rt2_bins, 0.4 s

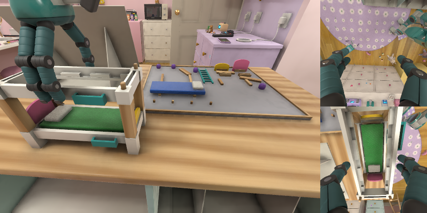R 462 -128 952, 0 -1 -100, -64 77 0, 110, tips 0 -64 145, 12 63 147, -12 63 147. L 300 389 1097, 0 0 -100, -76 -65 0, 112, tips 0 66 145, 12 -64 147, -12 -64 147. Base. Head -46 35. Camera 170 -63 1058, 57 -59 -57, -72 -70 0

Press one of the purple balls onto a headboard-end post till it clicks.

0 128 128 150 128 128 128 33 128 128 128 128 128 128 128 128 128 128 128 128 128 128 128 27 128 128 128 128 128 128 128 128 128 128 128 128 128 128
